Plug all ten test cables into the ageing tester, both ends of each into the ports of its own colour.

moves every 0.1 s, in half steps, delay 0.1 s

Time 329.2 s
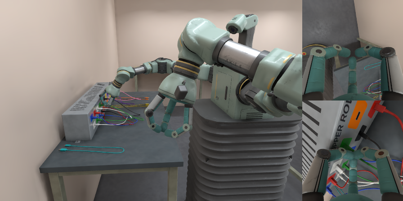C518 R426598532442582501582557495000t500496631i506506633m494506632e520542565 L510558353465593486415462464013t500514632i512493632m488493633e580528320

R488500504t500514486
R496500503
R502500502
R502500502
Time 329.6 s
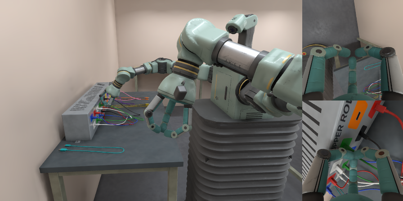C518 R426598532442581501581558495000t500496631i506505633m494505632e521542566 L510558353465593486415462464013t500514632i512493632m488493633e580528320

hold
hold
Rt500516485
hold
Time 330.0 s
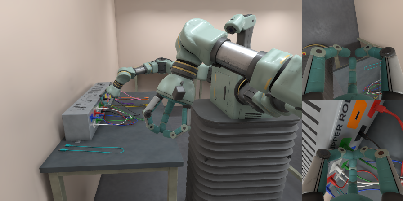C518 R426598532441581501581559495000t500495632i506504633m494504632e521542567 L509558353465593485415462463013t500514632i512493632m488493633e580528320

Rt500516485i474485473m525485474
R502500502t500510490i481489481m518489482
R504502501t500498497i496497493m504498494
R508502503t500490501i507505499m493505500
R512500502t500490501i509507500m491507500
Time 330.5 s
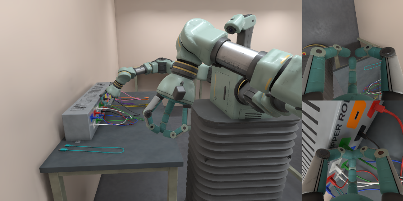C518 R427599532441581501581559495000t500492631i507502632m493502632e522542568 L509558353465593486415462464013t500514632i512493632m488493633e580528320

R516498502i509508501m490507501
R518494501t500494501i506504501m494504501
R516488502t500498500i502501500m498501500
R518480501m501499500
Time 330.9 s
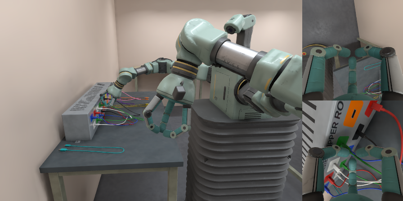C518 R429599532441581501581559495020t500482633i516509632m484509632e523542570 L509558353465593486415462464013t500514632i512493632m488493633e580528320

R526466498t500501500i499499500
R539456489
R551454459499500496500
R561462427499500492500t500503500i497498500m502499500
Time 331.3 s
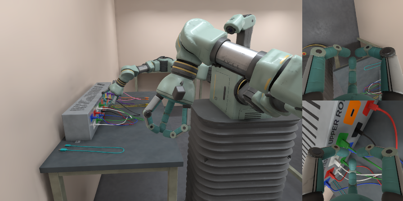C518 R432594532441581501581559495018t500483632i515509632m485508632e525539572 L509558353465593486415462464013t500514632i512493632m488493633e580528320

R560476395500500486500t500504498i494497497m506497497e474460455
R558488379501500482500t500502500i498499500m502499500
R555496371501502480500t500505497i493496495m507496495
R555500369499502478500t500499501i501500501m499501501
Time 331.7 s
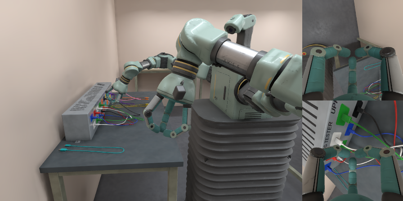C518 R442590516446584501584554495010t500486631i511507631m489506631e522533567 L509558353465593485415462464013t500514632i512493632m488493633e580528320

R555500371499502478500t500499501i502501502m498501502
R553500372499500478500
R553500372499500478500
R553500372499500478500
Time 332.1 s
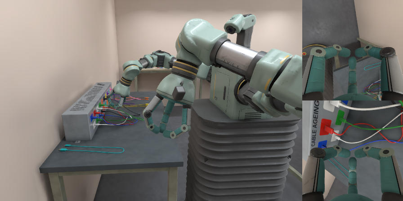C518 R451591494458591501590542494012t500486632i512507632m488507632e515529552 L509558353465593485415462464013t500514632i512493632m488493633e580528320

R553500372499500478500
R553500372499502480500
R553500372499502480500
R553502372499502480500
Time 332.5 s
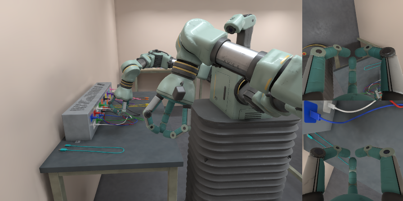C518 R461591469471596501595529494013t500486632i513507633m488507633e508527529 L509558353465593486415462464013t500514632i512493632m488493633e580528320

R553506372499500478500
R553514373499500478500
R549536386497500478500
R541562403497500480500
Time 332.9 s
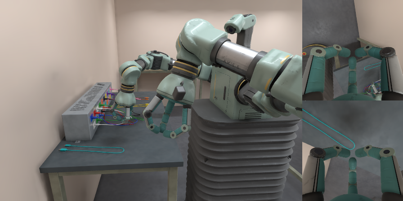C518 R470593446484599501598516493013t500486632i513507633m488507633e507529508 L509558353465593486415462464013t500514632i512493632m488493633e580528320

R527584434497502480500
R517592461499502480500
R506584485498500484500
R504568497498500488500
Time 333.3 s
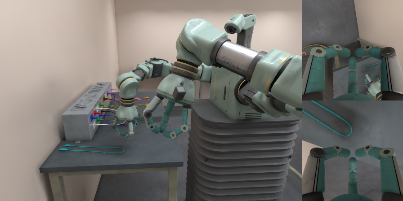C518 R475605435495600501600506492013t500486632i513507633m488507633e506538499 L509558353465593486415462464013t500514632i512493632m488493633e580528320

R502540502
R503518504
hold
hold
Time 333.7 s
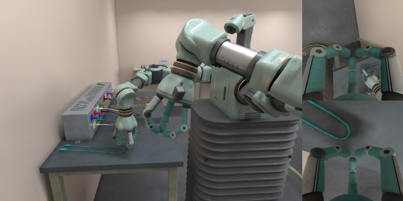C518 R475614434500600500600500492013t500486632i513507633m488507633e506545497 L509558353465593486415462464013t500514632i512493632m488493633e580528320

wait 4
R503496504
hold
hold
hold
R495504511t500497500i502501500m498501500
R487514520500498500500
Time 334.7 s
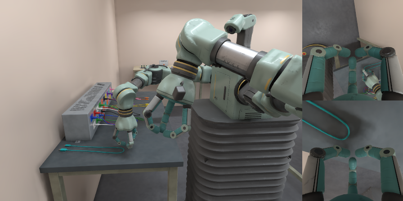C518 R475615435500600500600500492014t500485632i513507633m487507633e506545498 L509558353465593486415462464013t500514632i512493632m488493633e580528320

R478526529
R474532534
R478534529500498500500
R485534522
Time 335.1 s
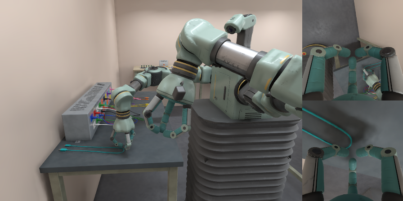C518 R471620439500600500600500493017t500483632i514508633m486508633e505548500 L509558353465593486415462464013t500514632i512493632m488493633e580528320

R494530513
R499524508t500505500i496498500m504498500
R501516504
R503510504t500505500i495497500m504497500
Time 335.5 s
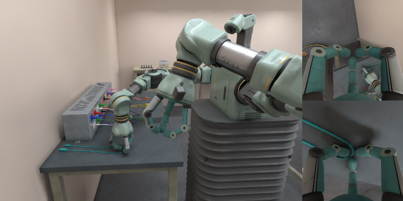C518 R469625441500600500600500494014t500485632i513508633m487508633e505551500 L509558353465593486415462464013t500514632i512493632m488493633e580528320

Rt500504500i495497500m504497500
Rt500504500m504497500
R502502502t500504500i496498500m504498500
Rt500504500i496498500m504498500
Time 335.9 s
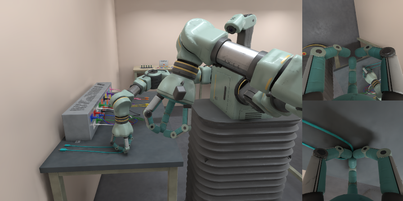C518 R469625441500600500600500494002t500491632i508504632m492505632e505552500 L509558353465593486415462464013t500514632i512493632m488493633e580528320

Rt500504500i496498500m504498500
Rt500505500i495497500m505497500
Rt500501499i498499499m502499499
Rt500509493i488493490m512493490
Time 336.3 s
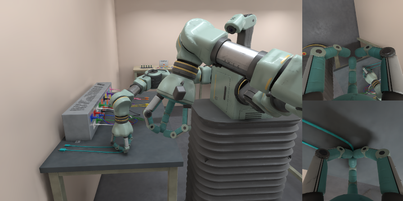C518 R469625441500600500600500494001t500492634i507505634m492505634e505551500 L509558353465593486415462464013t500514632i512493632m488493633e580528320

Rt500516487i480488480m521488480
Rt500521482i474485472m526485472
R502500502t500520483m525486473
R502498502i475485473
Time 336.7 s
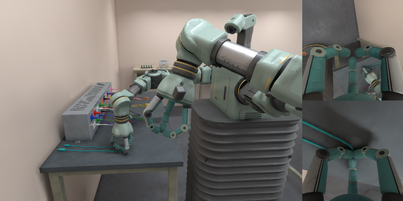C518 R469625441500600500600500494000t500493633i507505633m493505633e505551500 L509558353465593486415462464013t500514632i512493632m488493633e580528320

R504496501
R504494501
R504492501
R502492502
R502490502
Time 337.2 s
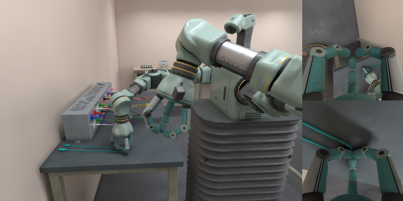C518 R469625441500600500600500494000t500493633i507505633m493505633e505551500 L509558353465593486415462464013t500514632i512493632m488493633e580528320

R502488502
R502486502
R504486501
R508480503
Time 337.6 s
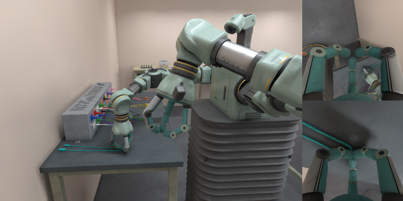C518 R469623441500600500600500494000t500493633i507505633m493505633e505550500 L509558353465593486415462464013t500514632i512493632m488493633e580528320

R515472504
R521468503
R525472505
R521482503
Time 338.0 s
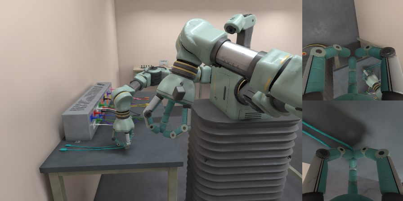C518 R472619441500600500600500494000t500493633i507505633m493505633e505547502 L509558353465593486415462464013t500514632i512493632m488493633e580528320

hold
hold
hold
R522494501
R546492498
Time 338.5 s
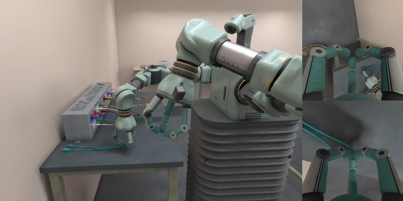C518 R473618441500600500600500494000t500493633i507505633m493505633e505546503 L509558353465593486415462464013t500514632i512493632m488493633e580528320

R576488495
R598488494
R616486494500502498500
R624486495499502496500
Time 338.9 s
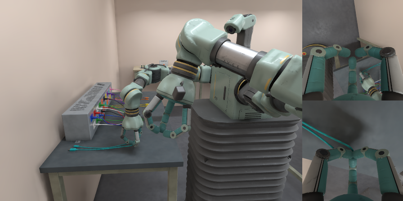C518 R486616440500600500600500494000t500493633i507504633m493505633e505544508 L509558353465593486415462464013t500514632i512493632m488493633e580528320

R629486496501500494500
R631488498501500492500
R631490500501498490500
R630492506500496488500
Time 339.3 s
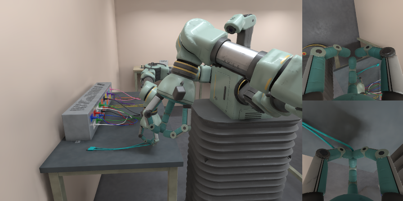C518 R505614439502600500600498493000t500493633i506504633m493505633e505543508 L509558353465593486415462464013t500514632i512493632m488493633e580528320

R621492528500488488500
R608492554498478486500
R585494585498468484500
R559496605495462480500
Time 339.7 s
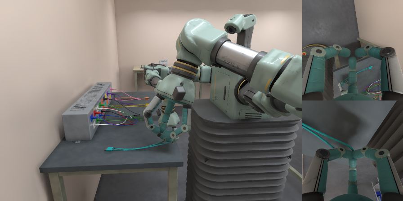C518 R526613442508600501600492499000t500493633i506504633m493505633e504545510 L509558353465593486415462464013t500514632i512493632m488493633e580528320

R532496601496464482500
R514498587496470484500
R506498572496476488500
R501498568496476488500
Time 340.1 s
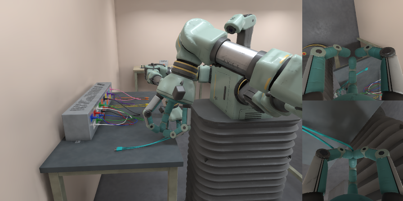C518 R534613459518598501596482520000t500493633i506505633m493505633e505546525 L509558353465593486415462464013t500514632i512493632m488493633e580528320

R498498587495470491500
R493498608493464493500
R491498626491458495500
R492500630490456497500
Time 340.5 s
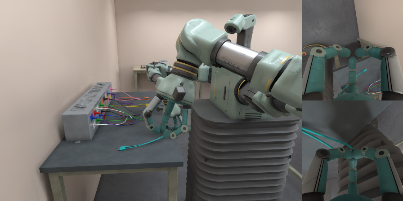C518 R533613475524597501589478539000t500493633i506505633m493505633e510544546 L509558353465593486415462463013t500514632i512493632m488493633e580528320

R492500630490456499500
R494500630490456499500
R494498630490456499500
R492498630490454499500
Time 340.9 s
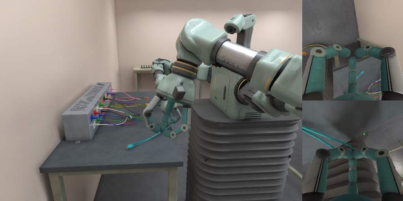C518 R532613495524597501578480559000t500493633i506505633m493504633e519542563 L509558353465593486415462464013t500514632i512493632m488493633e580528320

R492500630490456499500
R492500630490458499500
R492500630492462499500
R492500628492466501500
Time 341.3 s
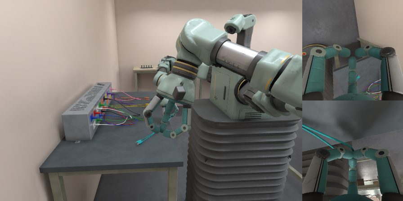C518 R530614520525597501558484580000t500493633i506505633m493504633e540540586 L509558353465593486415462464013t500514632i512493632m488493633e580528320

R490502629494468503500
R488506629493470507500
R485508627494472513500
R485512627494472517500
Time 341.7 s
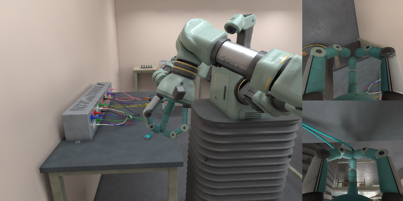C518 R528614542522598501542490590000t500493633i506505633m493504633e559541598 L509558353465593486415462464013t500514632i512493632m488493633e580528320

R481516626497474521500
R481520626497474521500
R476522620499476520500
R477524614499476520500
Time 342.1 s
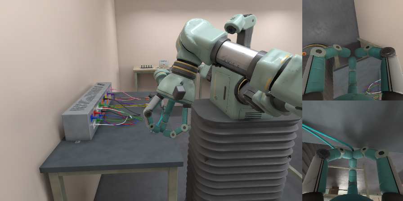C518 R524618564511599500529497596000t500493633i506505634m493504633e577547604 L509558353465593486415462464013t500514632i512493632m488493633e580528320

R478524600500480518500
R482522585500484514500
R484516563501488508500
R488512544501492504500m525486474
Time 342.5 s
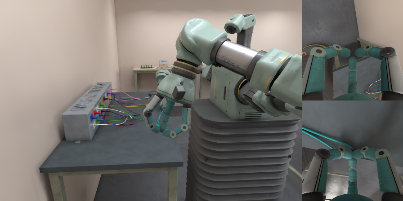C518 R520622579502600500519500598000t500493633i506505634m493504633e584551605 L509558353465593485415462464013t500514632i512493632m488493633e580528320

R493506525t500513488i482489481m518489482
Rt500500496i496497493m505497494
Rt500491499i507503498m494503499
Rt500490500i509504499m492505500
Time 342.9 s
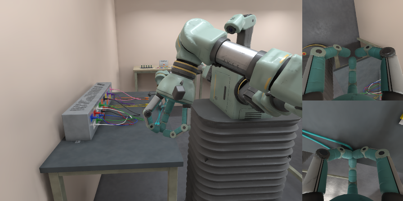C518 R519624585500600500516500599000t500492633i507504633m493504633e585551605 L509558353465593485415462464013t500514632i512493632m488493633e580528320

Rt500490501i510505501m491506501
Rt500496501i505503502m495503501
Rm499501500
Rt500501500
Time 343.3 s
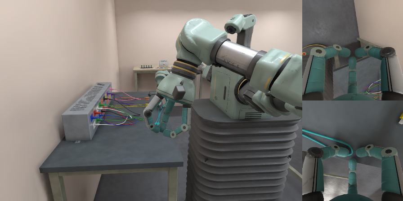C518 R519624585500600500516500599020t500482632i515509632m485509632e585551605 L509558353465593485415462464013t500514632i512493632m488493633e580528320

Ri499500500
R502496500
R502488500
R502480500t500503500i498498500m502499500
R502466500t500505498i494496496m506497497
R502458500t500502500i498499500m502499500
